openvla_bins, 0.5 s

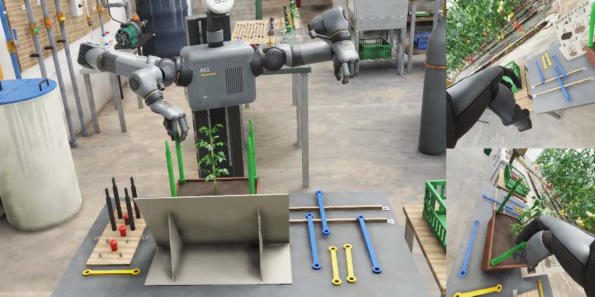R -153 -39 1651, 11 93 35, 83 10 -55, 16, tips 17 29 123, 25 60 124, 6 63 124, -14 43 57. L 412 -230 1686, 8 91 41, -21 -38 90, 31, tips 17 -12 113, 27 -75 110, 6 -44 75, -13 -40 67. Base. Camera 910, -8 -91 -40

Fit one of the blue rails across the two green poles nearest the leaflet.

128 128 128 128 128 128 79 128 127 128 128 130 128 128 129 128 128 127 133 128 128 128 128 128 128 39 128 123 127 127 134 126 128 128 128 128 128 128 128 128 128
